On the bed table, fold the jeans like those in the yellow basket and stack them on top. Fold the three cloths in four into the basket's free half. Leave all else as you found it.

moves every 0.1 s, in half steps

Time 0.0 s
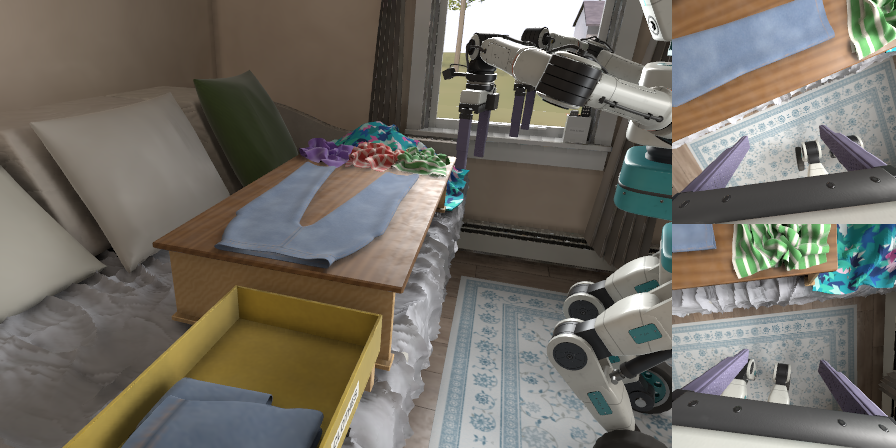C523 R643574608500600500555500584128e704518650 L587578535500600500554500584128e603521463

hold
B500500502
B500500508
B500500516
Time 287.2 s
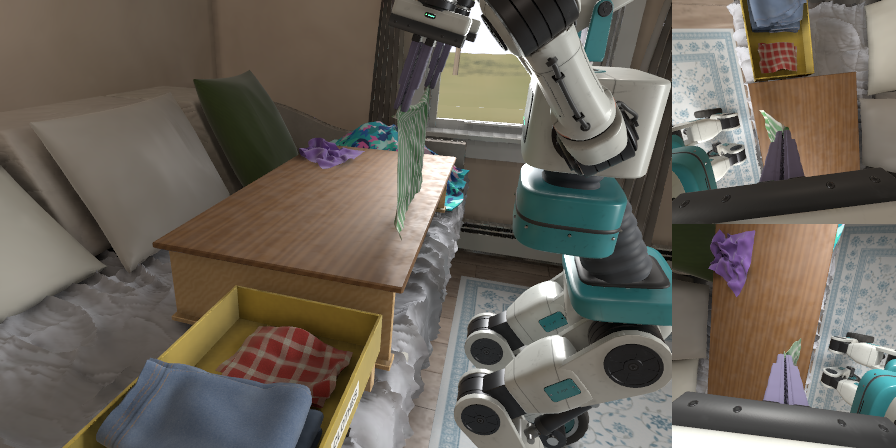C523 R561536557476597508592526470002e621498606 L532536467475597508408474530002e555495391

hold
hold
hold
hold
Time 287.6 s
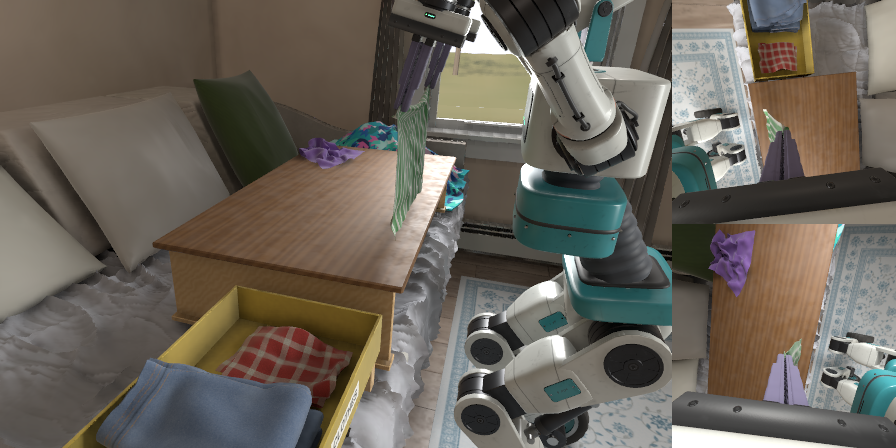C523 R561536557476597508592526470002e621499606 L532536467475597508408474530002e555495391

hold
hold
hold
hold
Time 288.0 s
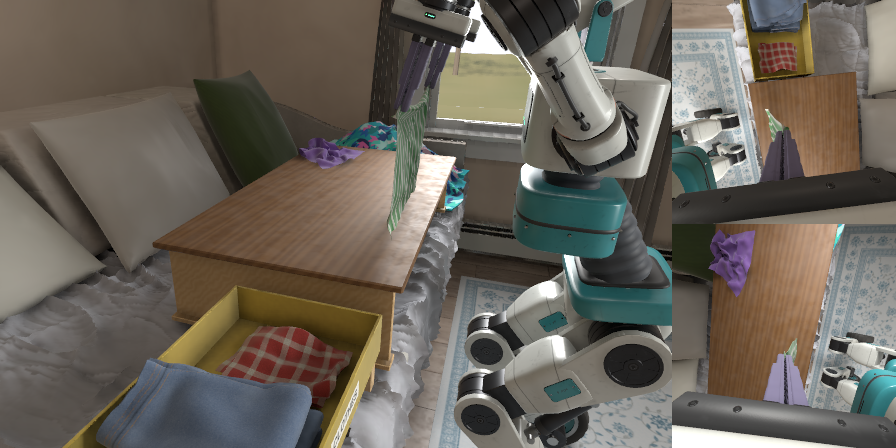C523 R561536557476597508592526470002e621499606 L532536467475597508408474530002e555495391

hold
hold
hold
hold
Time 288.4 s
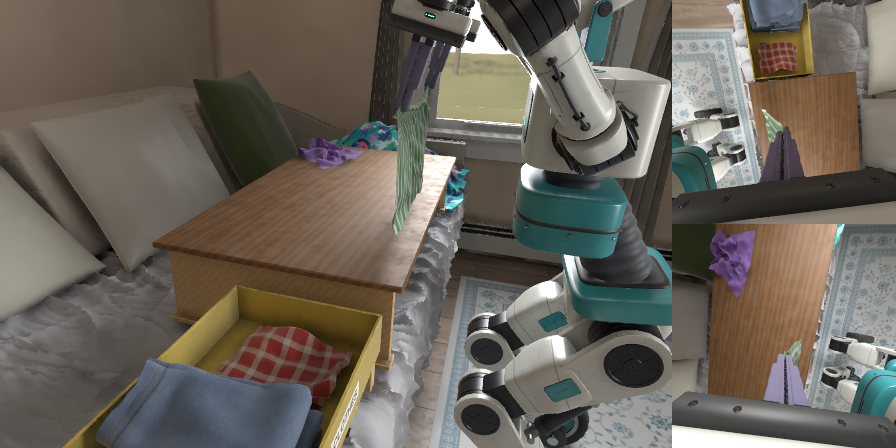C523 R561536557476597508592526470002e621498606 L532536467475597508408474530002e555495391

hold
hold
hold
hold
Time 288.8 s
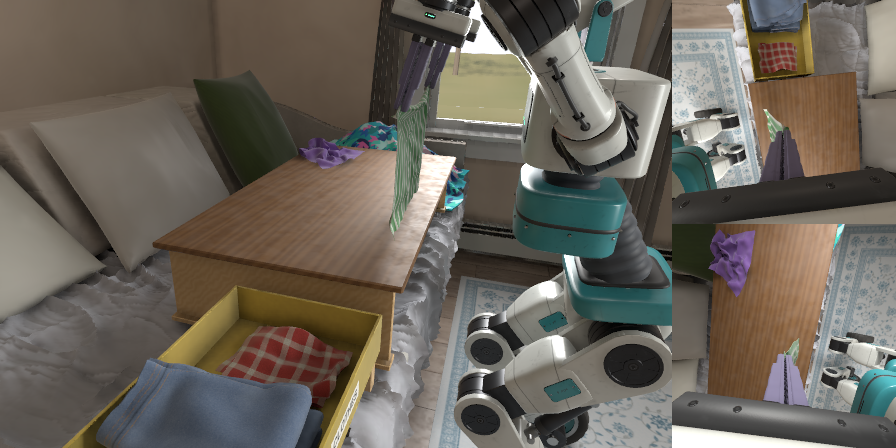C523 R561536557476597508592526470002e621498606 L532536467475597508408474530002e555495391

hold
hold
R491514504498500498500 L491514502498500498500
R480530508499500496500 L480530507497500493500
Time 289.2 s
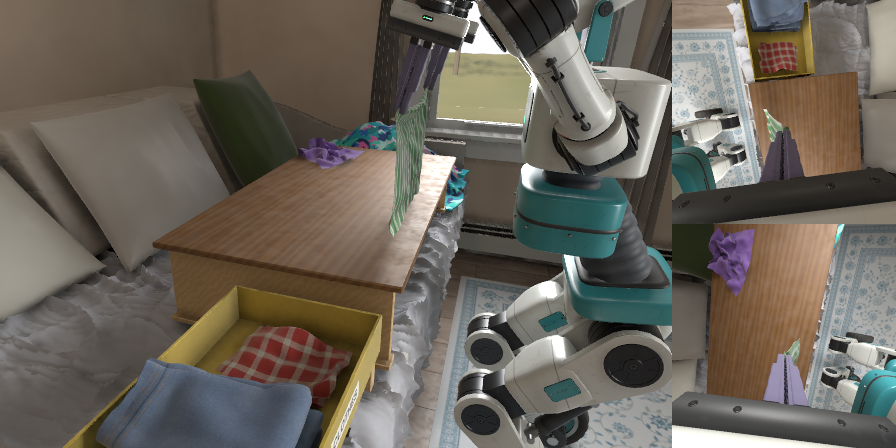C523 R560538558477597507592524470002e621499606 L531538468477597508408476530002e554495391

R474538509497500493500 L472538509498500491500
R474538509497500493500 L472538509497500493500
R472538509497500493500 L472538509497500493500
R470538511499500494500 L470538511499500494500
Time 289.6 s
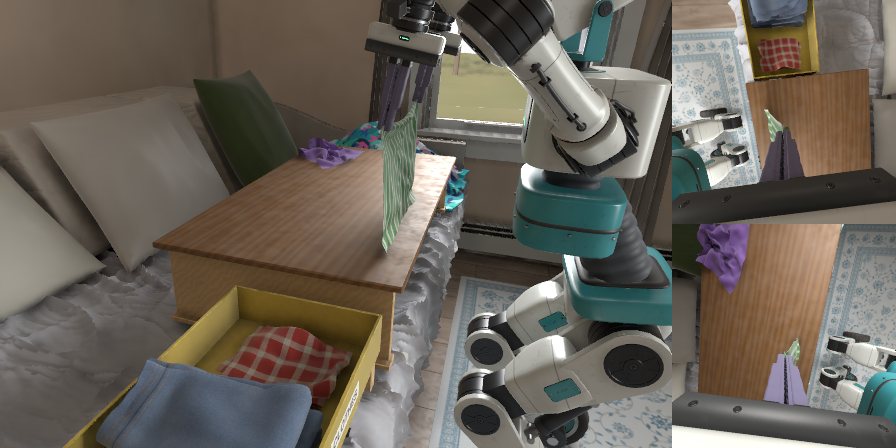C523 R554546560483598505593518470002e616503607 L524546470483598505406482531002e550498394

R465542512499500494500 L466542510499500496500
R461544511497500495500 L461544511499500496500
R459546513497500495500 L459544515497500495500e480510521
R456546516499500496500 L457546514497500493500e479510523
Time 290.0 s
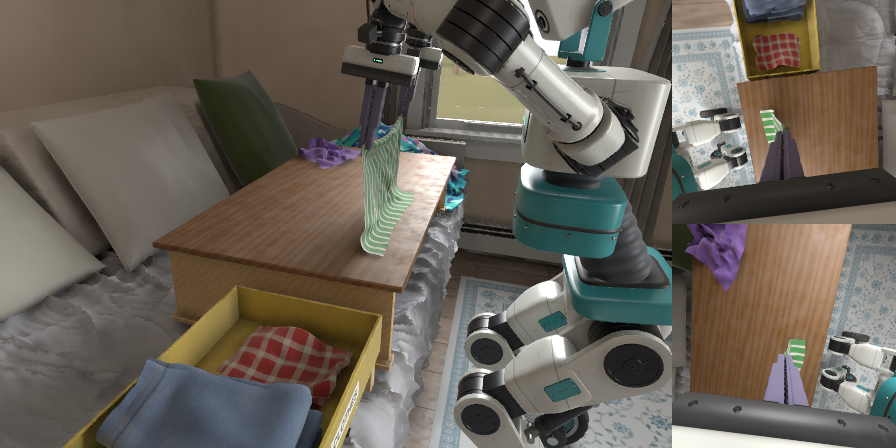C523 R545556563487599504594513469002e611507606 L516556473487599503406487531002e545501398

R454548516499500496500 L455548514499500494500
R452548516499500496500 L450550515499500496500
R450548517499500496500 L450548517499500496500
R450548517499500496500 L452548517499500496500
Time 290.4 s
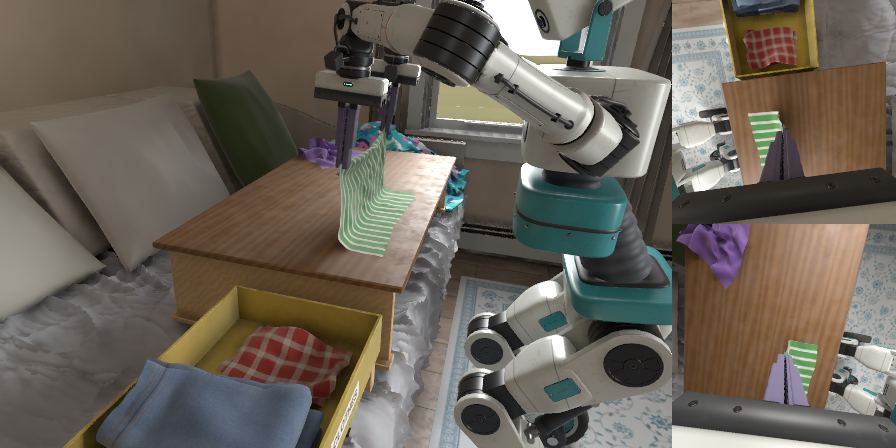C523 R534567566492600503595509469002e603512604 L505567476493600502405492531002e539506405

R450548515499500496500 L452546516499500496500
R452546516499500496500e467516482 L452546516499500496500
R452544516499500496500e467516480 L450544517
R450542517e467520480 L448544517500500498500
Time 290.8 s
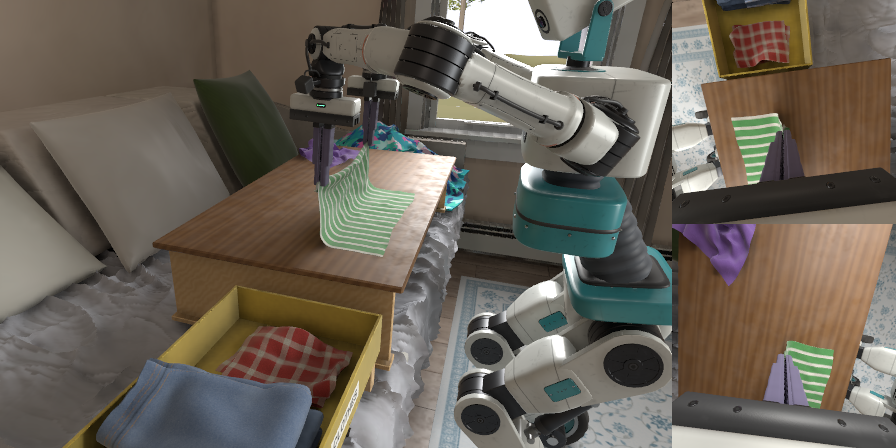C523 R523577570496600501595504469002e595516600 L494577480496600501405496531002e534511412

R446542518500500500500e462520475 L446542516500500498500
R444542518500500500500 L444542518
R444542518500500498500 L446542518498500500500
R446542518 L448542519
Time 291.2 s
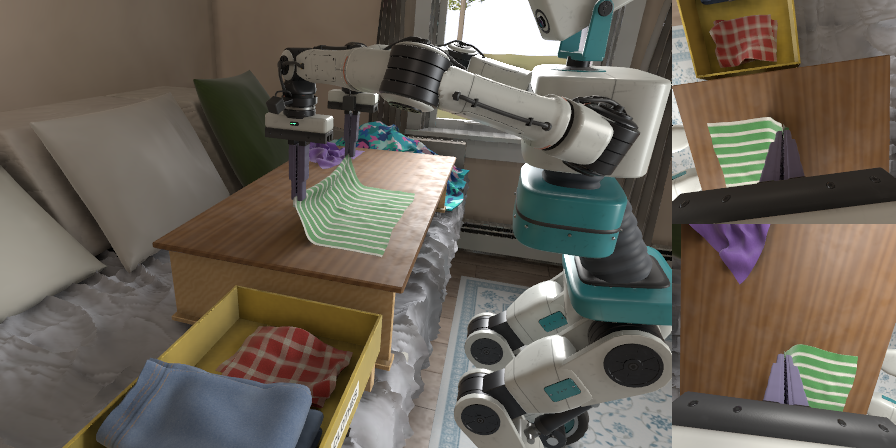C523 R511587574498600501595502469002e586522593 L482587484498600500405498531002e530517423

R452540516500500500500 L450540515500500500500
R459538513498500500500 L459538513500500498500
R470536509498500498500 L472536511e494520542
R480536507 L480534507498500500500
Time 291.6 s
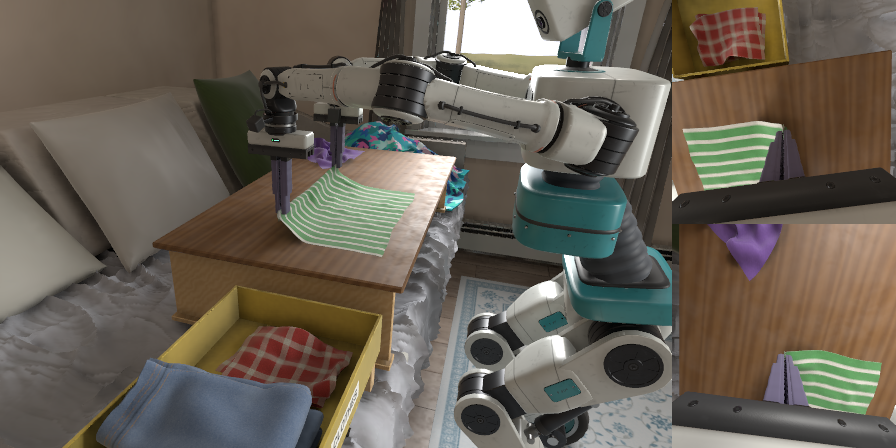C523 R503595576500600499595500469002e579528585 L474595486500600500405500531002e528524433

R491534504 L489532502
R498532502 L498532502
R500530500 L500530500
R500526500 L500526500
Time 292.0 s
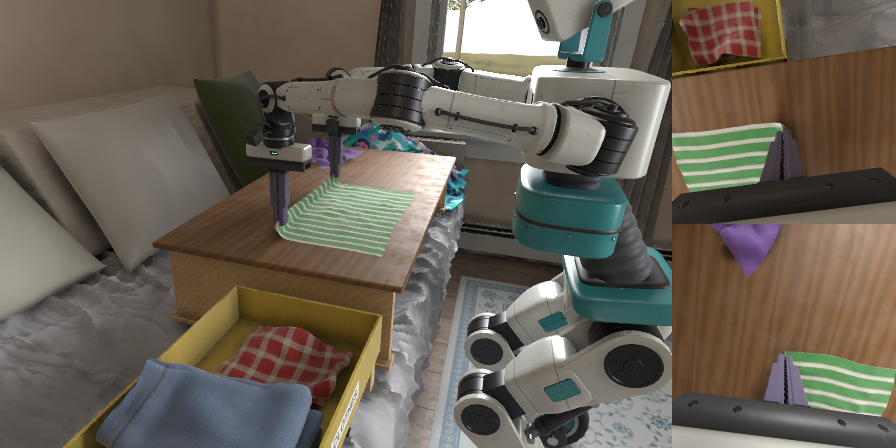C523 R502602576499600500595501469002e578532584 L473602487500600500405500531002e527527435

R500516500 L500516498
L500506500
L500500500
hold
R500500500500500498511 L500500500500500500511
